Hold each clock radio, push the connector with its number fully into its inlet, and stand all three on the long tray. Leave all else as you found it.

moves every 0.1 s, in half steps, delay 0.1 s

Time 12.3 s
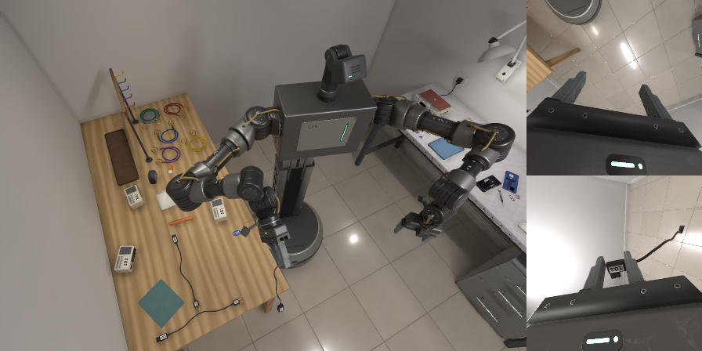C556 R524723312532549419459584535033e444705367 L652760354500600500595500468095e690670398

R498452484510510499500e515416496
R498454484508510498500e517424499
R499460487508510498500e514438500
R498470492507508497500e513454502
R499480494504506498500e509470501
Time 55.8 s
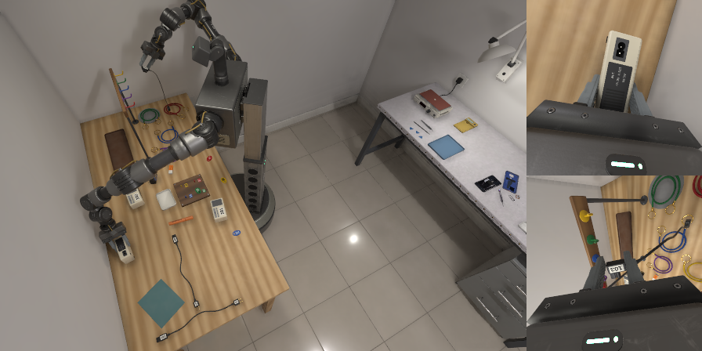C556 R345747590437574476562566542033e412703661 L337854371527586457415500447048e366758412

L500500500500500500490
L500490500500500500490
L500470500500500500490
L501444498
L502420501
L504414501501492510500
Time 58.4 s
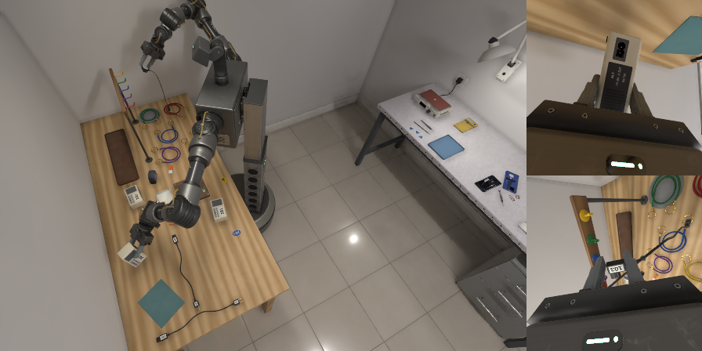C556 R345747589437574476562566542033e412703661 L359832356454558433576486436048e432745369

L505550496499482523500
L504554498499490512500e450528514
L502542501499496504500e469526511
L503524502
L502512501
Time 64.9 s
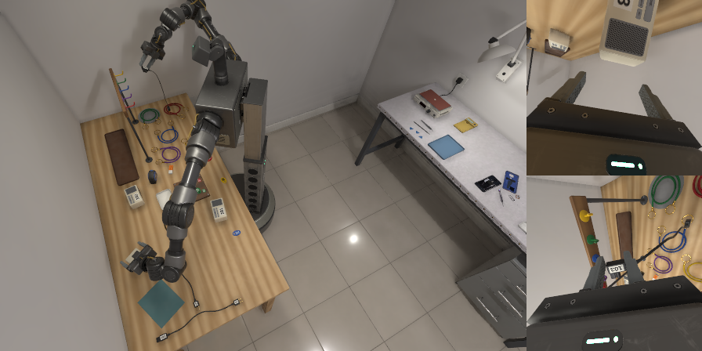C556 R345747590437574476562566542033e412703662 L360824355424547545449500414095e427753370

L497518501
L499520502502502501500
L500522500
L500526500
L500526500e512540508
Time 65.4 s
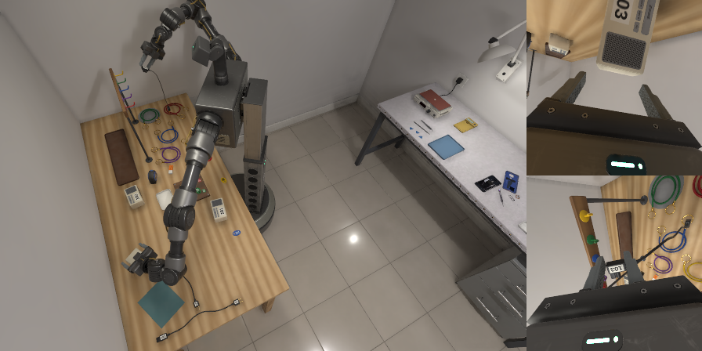C556 R345747590437574476562566542033e412703662 L360829355425547546448500415095e426763372

L499526502e513544509
L501526498e514552514
L501528498e513552516
L501530498e512544515
L498526499
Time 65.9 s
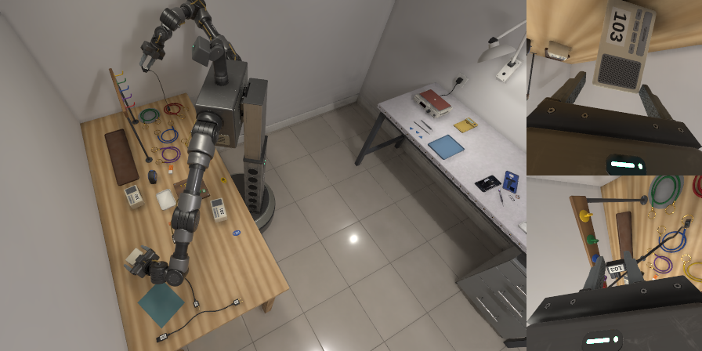C556 R345747590437574476562566542033e412703662 L360836355424547546448500415095e430776376

L500526500
L500520500
L500512500
hold
L500502500
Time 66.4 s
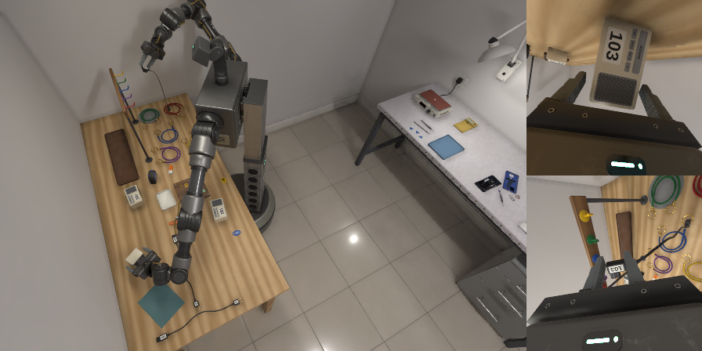C556 R345747590437574476562566542033e412703661 L360842355424546546448500415095e431782378

hold
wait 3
L500500500500500500460
L500500500500500500460
L500500500500500500460
L500498500500500500460
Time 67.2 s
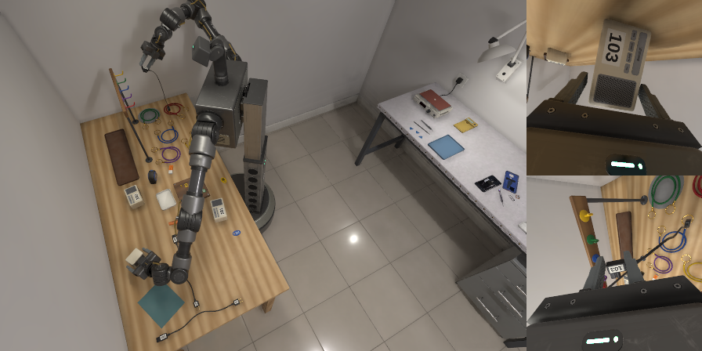C556 R345747590437574476562566542033e412703661 L360842355424547546448500414082e431782379

L500500500500500500460
L500500500500500500490
R503504495499498497500 L500494500500500500490e502490494
R510514485499496490500 L500486500499500502490e502474487
R519526472498494482500 L500474500e500454478
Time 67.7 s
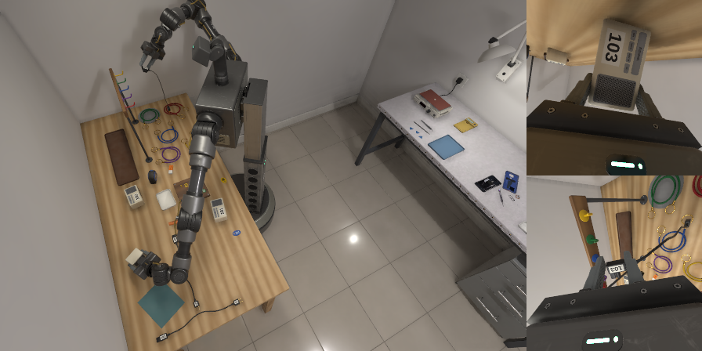C556 R345748589438574475562566542033e412703661 L360842355424547546448500415070e431782378

R528538461499490473500 L500464500e499432473
R535548454498488467500 L502450501e497416469
R541554446497486462500 L502438501e494408472
R544558441497484457500 L503426507
R547558437497482457500 L503412517501504503500
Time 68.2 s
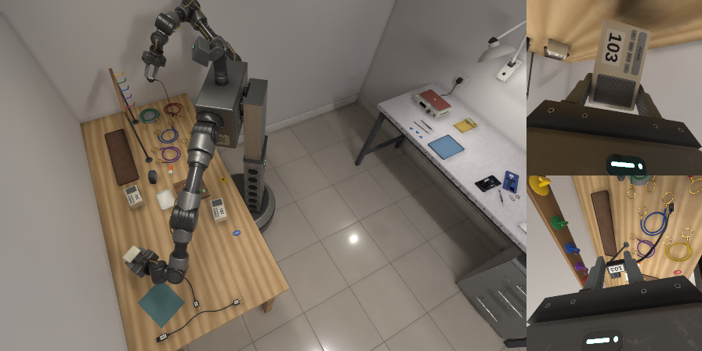C556 R353758578461587469573549547033e404703655 L360832355424546545448499414070e430763372

R548556438497482457500 L504408534502508508500
R548554438497484457500 L508414553501510513500
R549550437497484457500 L511422577499518519500
R552544436496484456500 L514426598498528525500e506436502
R556538434496484456500 L516434614498536532500e519452503
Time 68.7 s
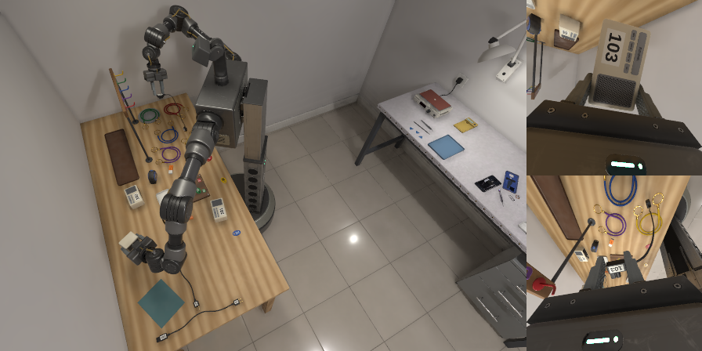C556 R365774560503593464579520558033e389710642 L362810366424540551443495418070e429736369

R557530432497484457500 L520442621497540537500e527474499
R559518429499484458500 L522450618498544539500e527492499
R563504427498486460500 L522456611497546541500
R560488432498490470500 L519462604496546543500
R553474442498494482500 L521466603496544543500
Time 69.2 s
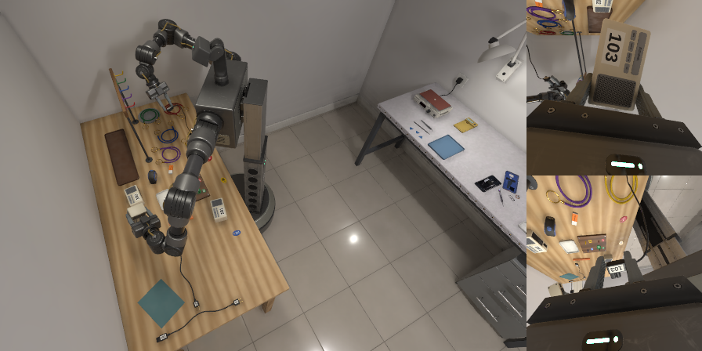C556 R381780541544583465572491569033e377719624 L367795396437519575423470443070e434728369

R543470457 L522466597496544545500
R532474471 L524466590496542545500
R519482482 L522468587498542547500
L519472583498542547500
R501498498 L520474578497540548500
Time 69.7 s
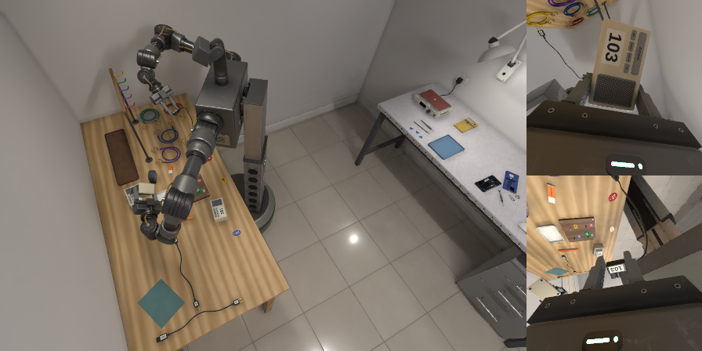C556 R391774530551579466569486571033e374720616 L373786421467502594426437475070e431730369

L521474577498540549500
L521476574499540548500
L518478567501536546500
L518480560502534544500
L514482550502530540500
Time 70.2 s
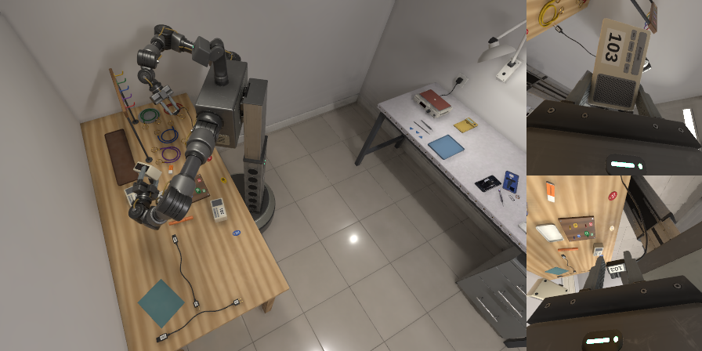C556 R391774530552579466569486571033e374720615 L378780441503496600455411498070e428731370

L513484545501526534500
L511486541501524532500
L509488537503522528500
L509490533504520527500
L509490530503518524500
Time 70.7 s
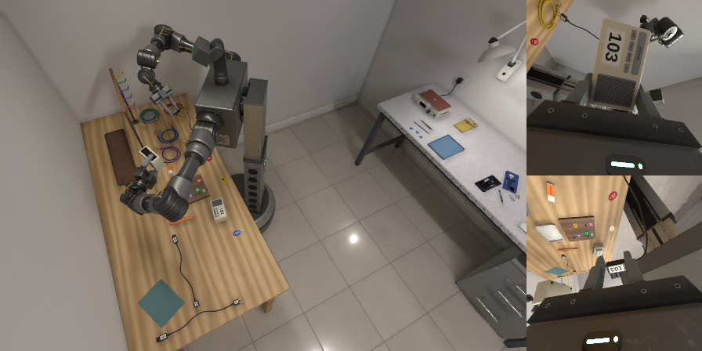C556 R391774530552579466569486571033e374720615 L381777453528500596485401504070e424734370

L507490526503516521500
L506492523502516518500e486594507
L508492524501516520500e472584513
L509490530503520524500
L511490534505522525500
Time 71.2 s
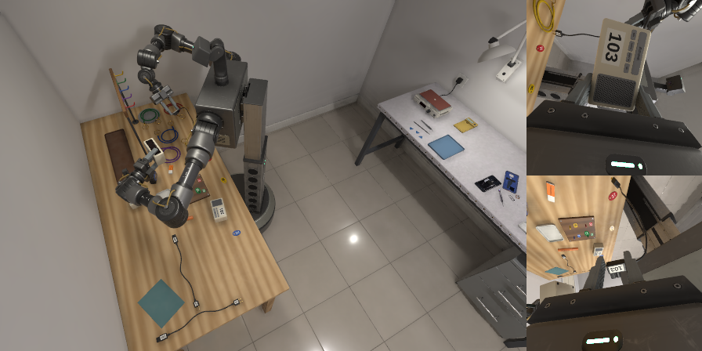C556 R391774530551579466569486571033e374720615 L384775460542505590506400503070e420753372

L511488538504526529500
L513486542503530531500
L512486547504532534500
L511486548504534537500e414498546
L511486548507534536500e416478543
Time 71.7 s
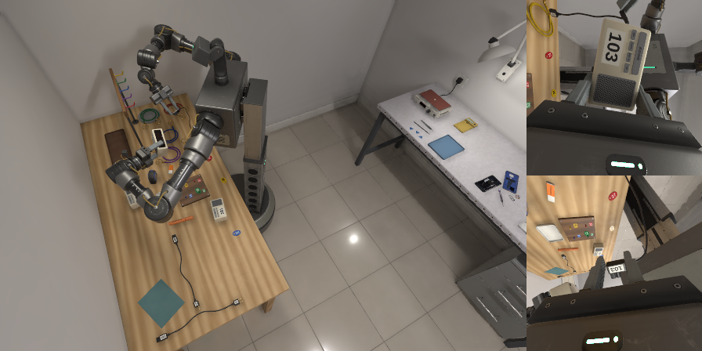C556 R391774530552579466569486571033e374720615 L387772471561517577533406494070e401764381

L512486547506534535500e420468545
R502500501 L511486545507536533500e421458550
L509486547507538533500e418450558
L510486550504538534500e421442565
L511486553504542534500e422422573
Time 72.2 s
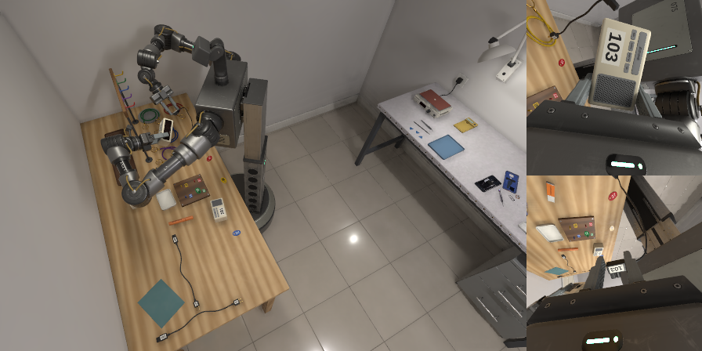C556 R391774530552579466569486571033e374720615 L390769483576536555556422474070e379755395

L511484553504544534500e430406580
L508484553504544534500e438398589
L507484550502542530500e450394589
L506486545501538524500e467398586
L504488537499532519500e480410573
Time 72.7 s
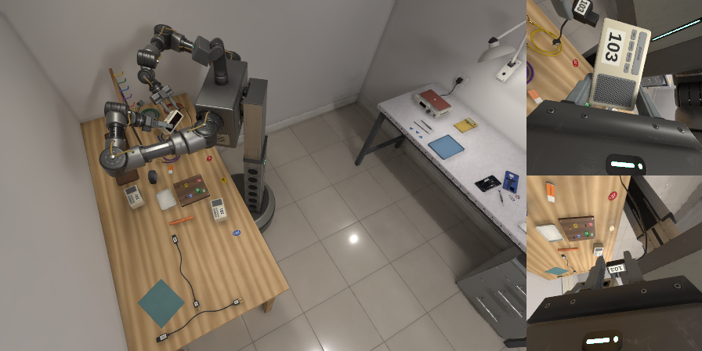C556 R391774530552579466569486571033e374720615 L392766497577559524561441447070e361730418

L504490527500524514500e493428558
L502492516502514508500e500454536
L501496506501506503500e500480514
Le501494503
hold
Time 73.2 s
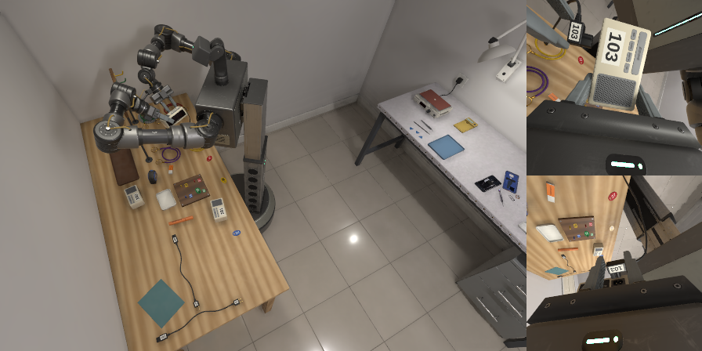C556 R391774530551579466569486571033e374720616 L393764504573568509557448436070e359713432

hold
hold
hold
hold
hold
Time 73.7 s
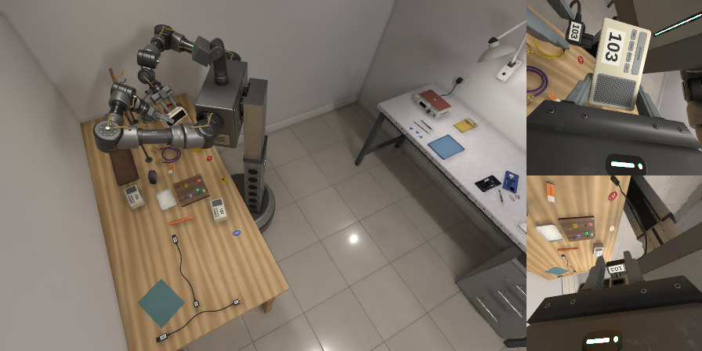C556 R391774530552579466569486571033e374720616 L393764504573568509557448436070e359713432

hold
R500498500500498500500
R501496498
R502494497502498501500
R504494498
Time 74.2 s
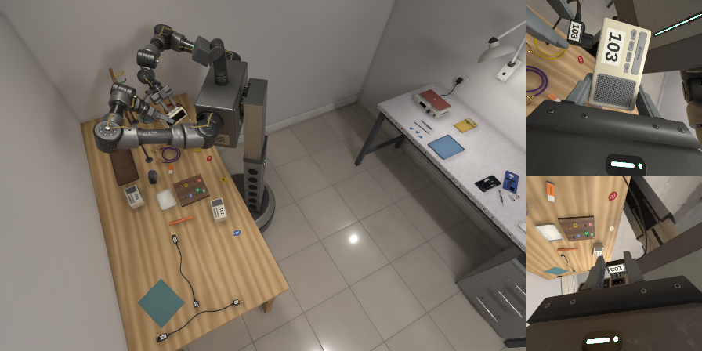C556 R391774530552579466568486572033e374720615 L393764503573568509557448436070e359713432

R504494498
R505494496500498500500
R506494494
R508492491
R508492491 L500498500
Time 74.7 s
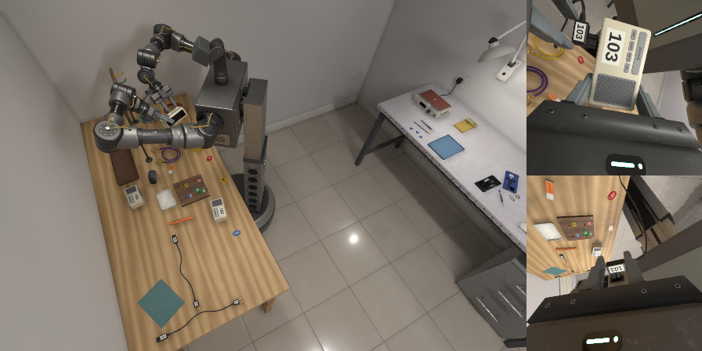C556 R392772529552579468567486573033e374718613 L393764504573568509557448436070e359713432

R508494491
R507494493 L499498502
R506494494 L498498503502498501500
R505496496
hold
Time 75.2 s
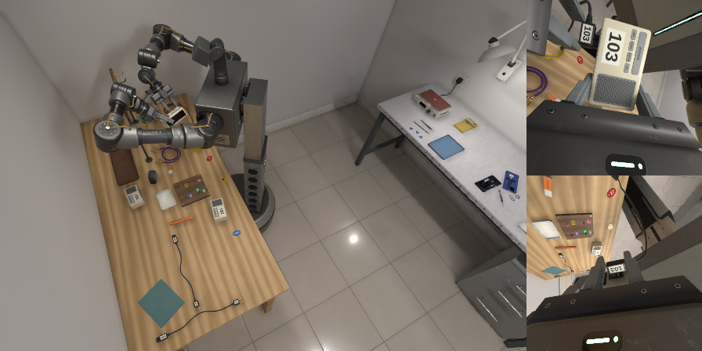C556 R393771527552579468567486573033e374718612 L393764503573568509556448436070e359713432

L498500503500496500500
hold
hold
R507494493497498498500 L495500504501494503500
R509492489 L494502506499492504500
